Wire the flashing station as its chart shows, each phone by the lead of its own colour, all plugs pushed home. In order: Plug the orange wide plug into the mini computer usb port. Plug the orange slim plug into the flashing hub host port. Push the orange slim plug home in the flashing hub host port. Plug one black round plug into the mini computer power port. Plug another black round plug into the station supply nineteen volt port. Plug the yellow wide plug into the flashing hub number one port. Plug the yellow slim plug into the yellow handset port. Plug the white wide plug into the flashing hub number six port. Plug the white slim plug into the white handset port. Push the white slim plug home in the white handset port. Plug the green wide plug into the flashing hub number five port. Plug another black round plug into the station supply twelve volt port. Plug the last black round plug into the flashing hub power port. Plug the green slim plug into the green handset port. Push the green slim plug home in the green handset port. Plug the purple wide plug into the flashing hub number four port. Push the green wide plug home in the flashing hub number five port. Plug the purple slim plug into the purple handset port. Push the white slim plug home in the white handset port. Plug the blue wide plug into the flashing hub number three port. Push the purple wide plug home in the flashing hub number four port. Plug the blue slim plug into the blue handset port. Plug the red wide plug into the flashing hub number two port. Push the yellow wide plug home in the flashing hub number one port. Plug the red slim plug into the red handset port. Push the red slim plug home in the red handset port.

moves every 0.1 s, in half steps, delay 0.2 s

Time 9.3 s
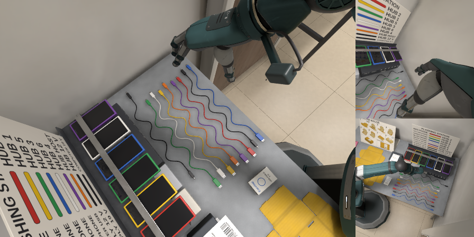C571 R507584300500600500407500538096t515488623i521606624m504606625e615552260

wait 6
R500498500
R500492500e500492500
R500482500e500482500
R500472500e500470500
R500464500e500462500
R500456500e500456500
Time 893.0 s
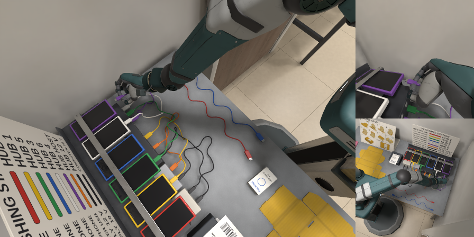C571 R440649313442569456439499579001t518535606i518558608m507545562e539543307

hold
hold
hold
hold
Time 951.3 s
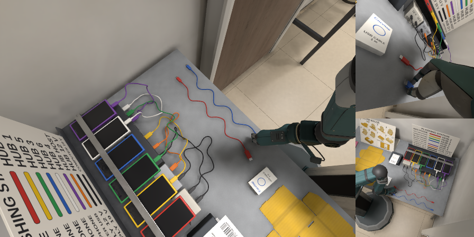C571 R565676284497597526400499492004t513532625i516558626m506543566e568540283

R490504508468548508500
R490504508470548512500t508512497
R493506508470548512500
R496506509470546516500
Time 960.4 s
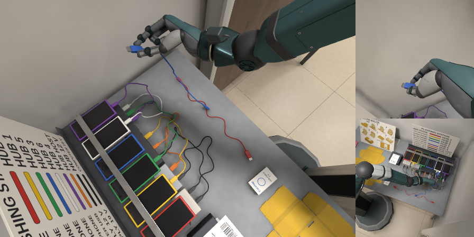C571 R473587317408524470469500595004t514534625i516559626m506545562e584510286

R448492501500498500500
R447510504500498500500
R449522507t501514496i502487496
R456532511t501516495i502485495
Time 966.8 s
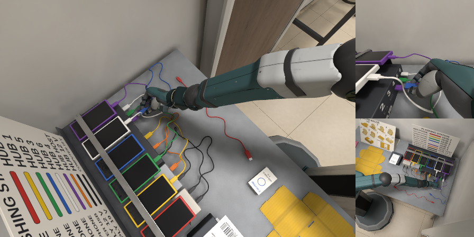C571 R458664308439570462452506588003t513534625i516560627m506545562e566566286

R498516480500498500500
R496514484500498500500
R497514486500498500500
R497510490
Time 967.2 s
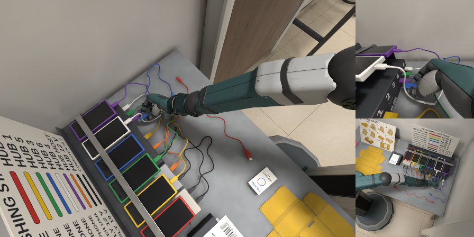C571 R458668303440570461450505586003t513534625i516560626m506545562e566569285

hold
hold
hold
hold
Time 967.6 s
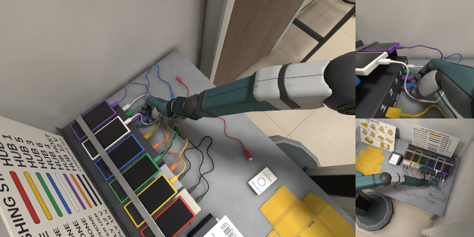C571 R457670302440570460449505586003t513534625i516560626m506545562e566571284

hold
hold
R496500497
R493502495500498500500
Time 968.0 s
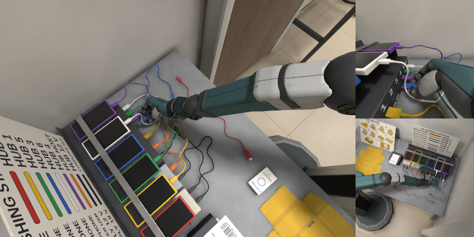C571 R457670301440569460449505586003t513534625i516560626m506545562e566571284

R491502491
R492502493
hold
hold
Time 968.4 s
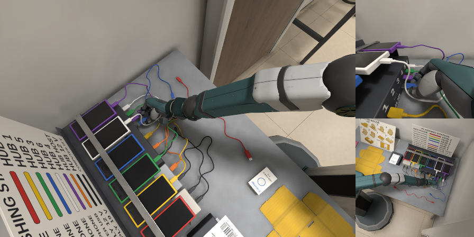C571 R456670300441570460448505586003t513534625i516560626m506545562e566573283

hold
hold
hold
hold
hold
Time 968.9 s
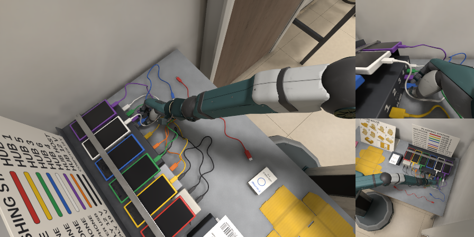C571 R456670300441570460448506585003t513534625i516560626m506545562e566574283

R499498498
hold
R496498497
R496500497
R495500496500498500500
R495500496
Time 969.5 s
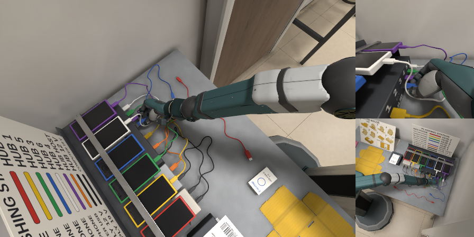C571 R455670300441569459448506585003t513534625i516560626m506545562e566574283

Rt503513496i501487496
R497500495t504515496i502485495
Rt504517495i502483494
Rt505518494i503481493
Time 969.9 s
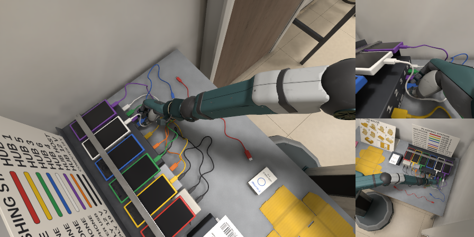C571 R455670299441570459448505585003t512534625i516560626m506545562e566574282

Rt505520493i503480492
Rt505521492i504478491
hold
hold
R495502496
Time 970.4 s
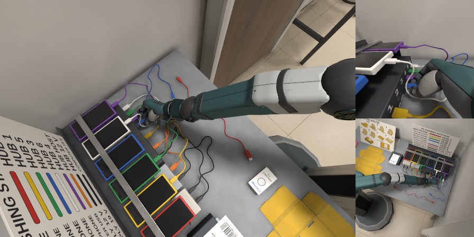C571 R455670299441570459448506585002t512535625i515560626m506545562e566574282

R494502494
R495500491
R495500491
R493500492
hold
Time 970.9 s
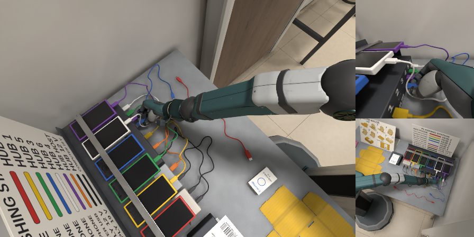C571 R454670299441569459448506585002t512536624i515560626m506545562e566575282

hold
hold
R496500493
hold
hold
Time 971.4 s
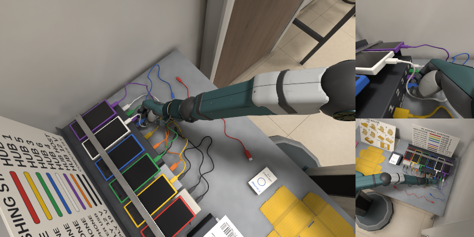C571 R454670299441569459448506585002t511536624i515560626m506545562e566575282

hold
R497500490500498500500
hold
R496502489
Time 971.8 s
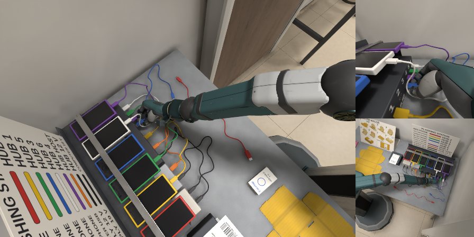C571 R454670299441569459448506585001t511536624i515561626m506545562e566575282

R497502490
hold
hold
hold
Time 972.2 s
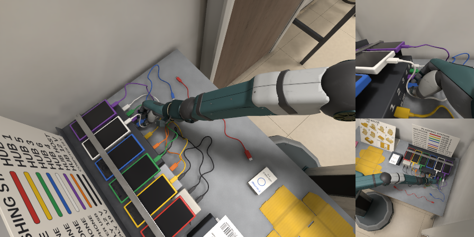C571 R454670298441570459447506585001t511537624i515561626m506545562e566575282

hold
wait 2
R494502489t506522492i505474490
R493502488t506523491i505473489
hold
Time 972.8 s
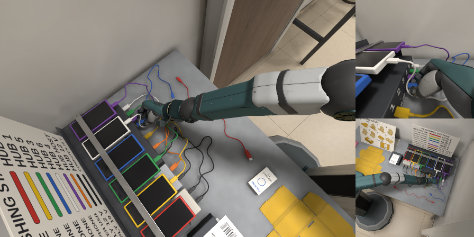C571 R454670298441570459447506585001t511537624i515561626m506545562e566575282

R492500486
hold
hold
R493502488501498502500
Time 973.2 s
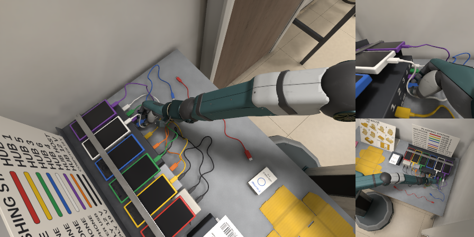C571 R454670298441570459447506585001t511537624i515561626m506545562e566575282

hold
hold
R494500489500498500500
hold
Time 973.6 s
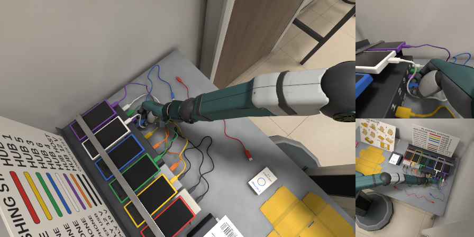C571 R454670298441569459447505585001t510537624i515561627m506545562e566575281

hold
hold
Rt508527489i506468486
R495500487t508528488i506467485
hold
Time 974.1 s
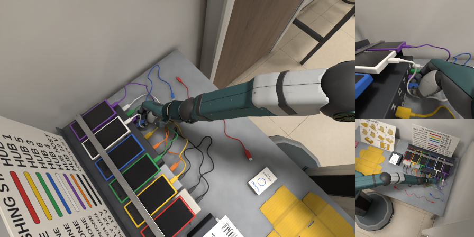C571 R454670298441570459447505584001t510538624i515561627m506545562e566575281

R492500486
hold
R491500484
hold
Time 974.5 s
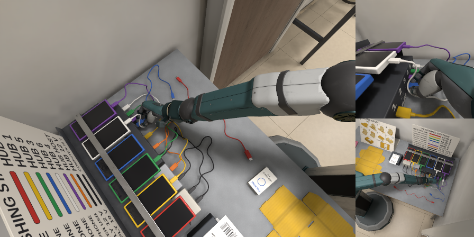C571 R454669297441569459447505584000t510539623i516562627m506545562e566575281

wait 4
R494502485
hold
hold
R493502488t509524490i505468486
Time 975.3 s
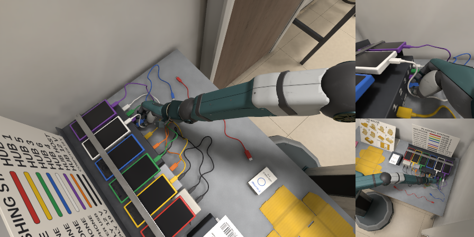C571 R454669297441569458447506584000t509539623i516562627m506545562e566575281

R495502491t508520493i504472489
R498502492t508517494i503475490
R499502494t508515495i503477492
R498502496500500500500t508514496i504479493
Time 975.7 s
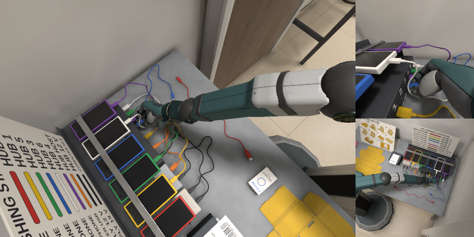C571 R454669297441569458447506584000t509539623i516562627m506545562e566575281

Rt507513496i503480493
Rt507513496i503481494
Ri503482494
Rt506512496
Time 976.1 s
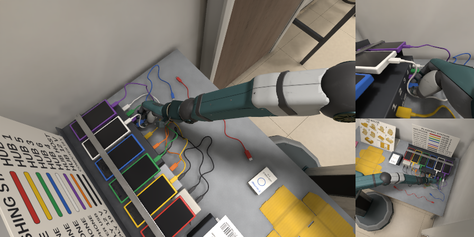C571 R454670297441570459447505585001t510537624i515562627m506545562e566575281

Rt506512497
Ri503483495m500500501
Rt506507498i502488496m500499503
Rt506499500i501496498m500497505
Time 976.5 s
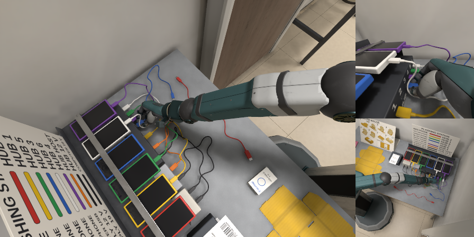C571 R454670297441570459447505585001t510537624i515562627m506545562e566575281

Rt505493500i500502498m500499507
Rt504493500
R500500496t502494500i499502499m500500504
Rt501495500m500500502
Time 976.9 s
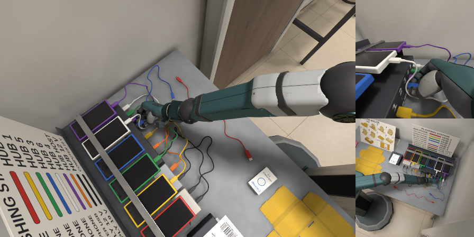C571 R453670297441570458447506584005t514533624i516563625m507543568e566575281

Rt501497500m500500502
Rm500500502
Rm500500502
Ri500499500m500500502
Rm500500502
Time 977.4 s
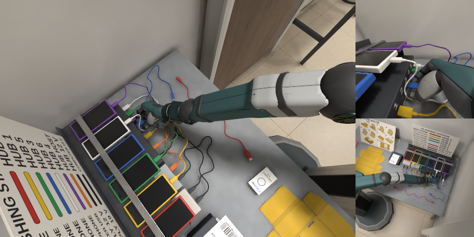C571 R453670297441569458447505584011t516528624i515565625m507543572e566575281

Rt500500501
hold
Rt499501500
Ri500498500
Rt499502500
hold
Ri500498500
hold
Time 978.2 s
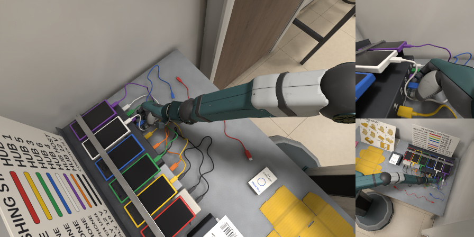C571 R453670297441569458447505584010t515529624i515565625m507543574e566575281

R501500497
R499500498
R496500502
R499500507
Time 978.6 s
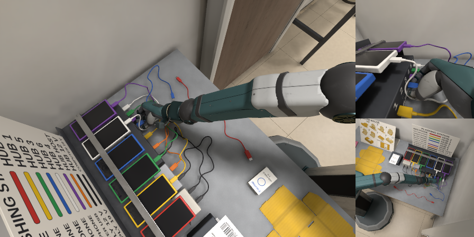C571 R453670297441569458447506584009t515530625i515565626m507543574e566575281

R506500511500502500500t500499499
R514500513
R518500515500502500500
R518502515500502500500i500501500
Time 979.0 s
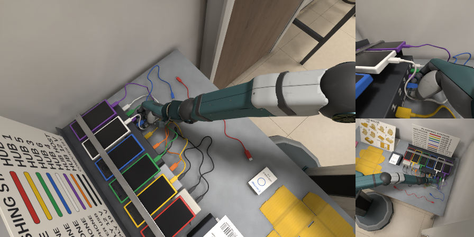C571 R454670298441569459447506585008t515530624i515562625m507543574e566575281

R517502514500502500500
R513504511500502500500t500500501i500501500
R509506509i500501500
hold
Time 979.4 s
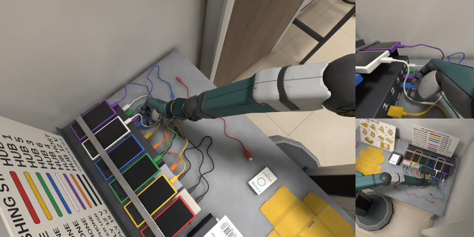C571 R457670301440570460449505586009t515529624i515563625m507543574e566572283

hold
R500502500
hold
hold
hold
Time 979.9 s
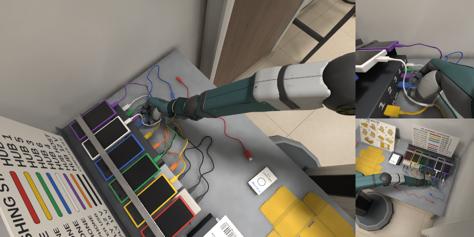C571 R458671302440570460449505586009t515530625i515564625m507543574e566572284

hold
hold
R504500503
hold
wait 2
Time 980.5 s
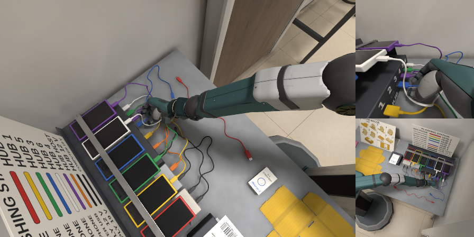C571 R458671302440570460449505586009t515530625i515564625m507543574e566572284

hold
hold
Rt500506500i500495500
hold
Rt500506500i500495500
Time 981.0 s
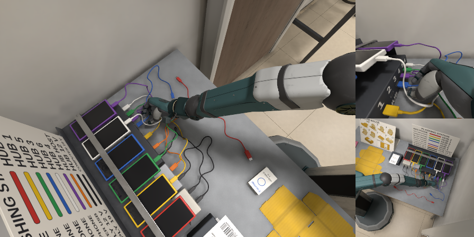C571 R458671302440570460449505586009t515530625i515564625m507543574e566572284

Rt500503499
Rt500508497i501492497m500500499
Rt500504499i501496499m499500500
Rt501509497i502491497m500500498
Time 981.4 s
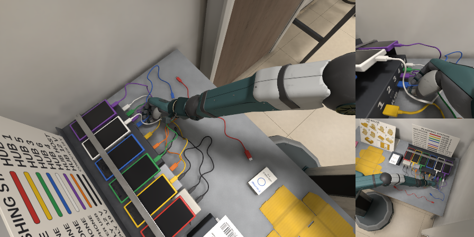C571 R458671302440570460449505586000t515536625i516559626m507543574e566572284

Rt501515495i502486495m500500497
Rt502517493i503484493
Rt502516494m500500497
Rt501514495i502487495m500500497
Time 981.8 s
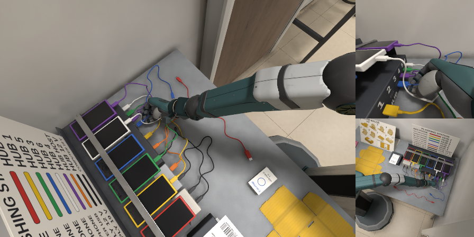C571 R458671302440570460449505586000t516539623i517555624m506543572e566572284

Rt501513495m500500497
Rt501512495i501488495m500500497
Rt501511496i502489496m500500497
Rt501510497i502491497m500500497
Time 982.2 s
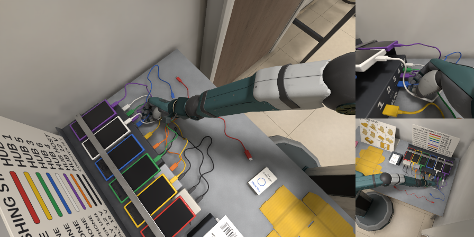C571 R458671302440570460449505586000t515540623i516554624m507544568e566572284

Rt501509497m500500497
Ri501492497m500500497
Rt501507498i501493498m500501498
Rt501506498i501494498
Rt501505498i501495498m500501499
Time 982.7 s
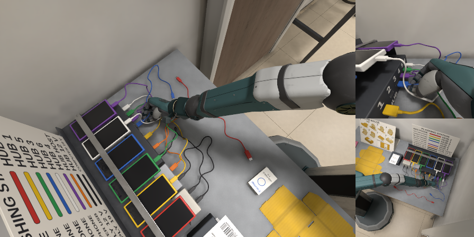C571 R459671302440570460449505586000t515540623i517555625m507544564e566572284

Rt500504499i500496499
Ri500497499m500500501
Rt501505499i501495499
R497500499
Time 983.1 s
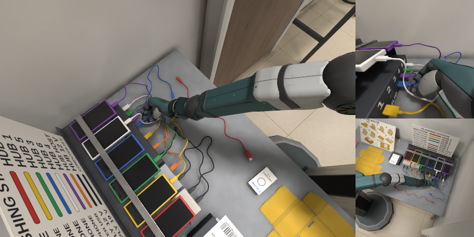C571 R458671302440570460449505586000t515539624i516555625m507545563e566572284

R495500498t501503499i500497499m500500502
R494498497m500499502
R492498493t501502500i500498499m500499503
R491498491t501501500m500499503
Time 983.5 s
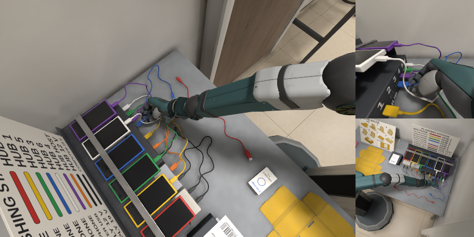C571 R458671302440570460449505586000t515540624i516556625m507545565e566573284

R492498490m500500504
R492498490500498500500t502500500i500498499
R490498490i500498500m500500503
hold
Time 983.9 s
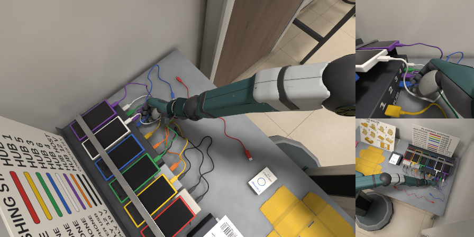C571 R458671301441570460449506586000t513540624i516557625m507544569e566573283

R491498491t503501500i501495499
Rt503500501i501495499
Rt503499501i501496499
hold
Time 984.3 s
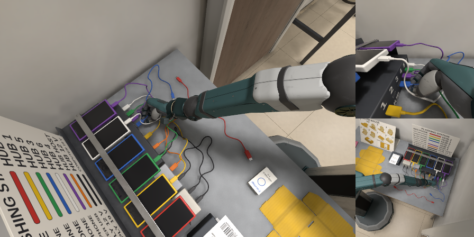C571 R457671301441570460449506586000t512541623i516558626m507543571e566573283

hold
hold
R492496489m500500501
R493496488
R492496486501498502500
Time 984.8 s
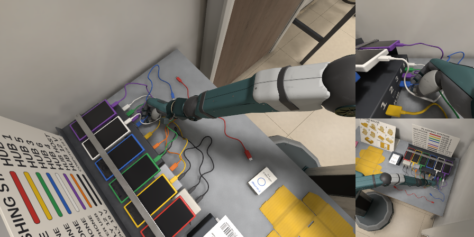C571 R457671301441570460449506586000t512541624i516558626m507543571e566573283

R490496485
R491498487i501497499
R491496487m500500501
hold
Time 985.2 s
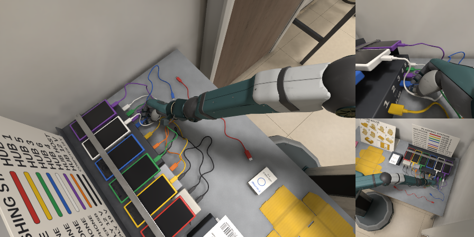C571 R457671300441570459448506585000t513541624i516558626m507543572e566573283

hold
hold
R491498487
hold
hold
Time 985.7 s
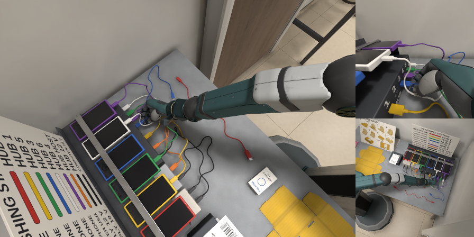C571 R457671300441570459448506585000t513541624i516559626m507543573e566573283

hold
R491498487
R490498485501498502500
R489500483
R487500484
R487498484
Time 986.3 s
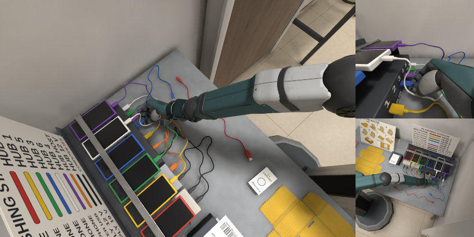C571 R457671299441570459448506585000t513542624i515560626m507543573e566573283

R487498484500498500500
hold
hold
hold
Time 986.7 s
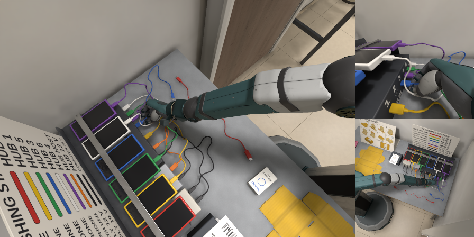C571 R457671299441570459448506585000t513541624i515560626m507543573e566573282

R492498489
R495498491501500502500
R497498495
R501498497
R499500498i501494499
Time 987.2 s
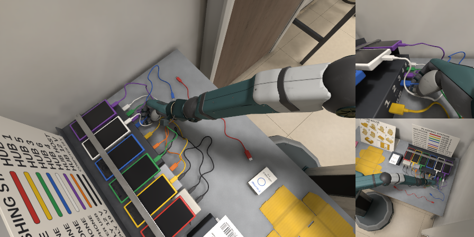C571 R457671299441570459448506585000t513541624i515561626m507543573e566573283

R499500498
hold
hold
hold
